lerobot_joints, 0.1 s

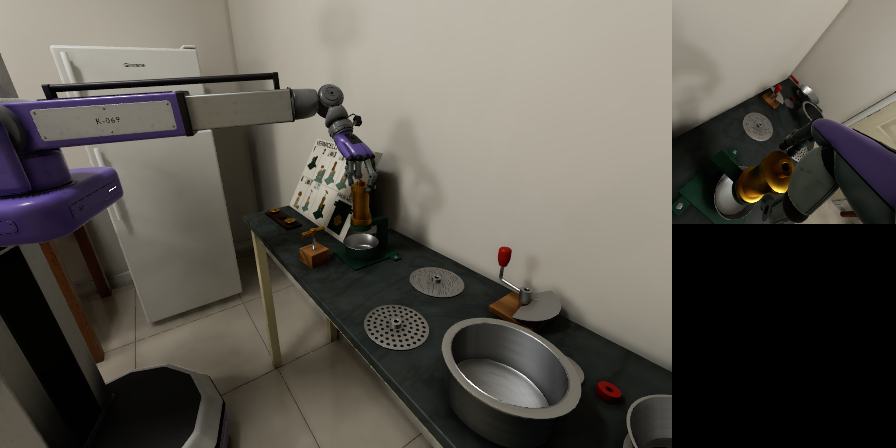R joints -5 92 217 -34 -80 72, 805 -30 217, -1 1 -100, 43 -90 -1, 63, tips 15 8 122, 24 87 123, 6 87 123, -9 31 78, -18 32 70. Torso joints 698. Base. Camera 594 -784 447, 17 90 -40, 98 -20 -3
{"j1.pos": -5.0, "j2.pos": 91.8, "j3.pos": 216.9, "j4.pos": -34.5, "j5.pos": -79.5, "j6.pos": 71.9, "grip.pos": 68, "thumb_x.pos": 14.9, "thumb_y.pos": 8.5, "thumb_z.pos": 121.5, "index_x.pos": 24.1, "index_y.pos": 86.7, "index_z.pos": 123.0, "middle_x.pos": 6.2, "middle_y.pos": 87.0, "middle_z.pos": 122.8, "ring_x.pos": -8.7, "ring_y.pos": 31.5, "ring_z.pos": 78.1, "little_x.pos": -18.4, "little_y.pos": 32.0, "little_z.pos": 70.3, "t1.pos": 697.7, "forward.pos": 0.0, "left.pos": 0.0, "turn_left.pos": 0.0}

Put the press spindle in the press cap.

{"j1.pos": -1.7, "j2.pos": 92.0, "j3.pos": 176.0, "j4.pos": -23.6, "j5.pos": -63.2, "j6.pos": 42.3, "grip.pos": 68, "thumb_x.pos": 14.9, "thumb_y.pos": 7.5, "thumb_z.pos": 121.5, "index_x.pos": 24.1, "index_y.pos": 87.4, "index_z.pos": 123.0, "middle_x.pos": 6.2, "middle_y.pos": 86.9, "middle_z.pos": 122.8, "ring_x.pos": -8.7, "ring_y.pos": 31.6, "ring_z.pos": 77.7, "little_x.pos": -17.8, "little_y.pos": 32.1, "little_z.pos": 70.4, "t1.pos": 697.7, "forward.pos": -0.1, "left.pos": 0.2, "turn_left.pos": 0.0}
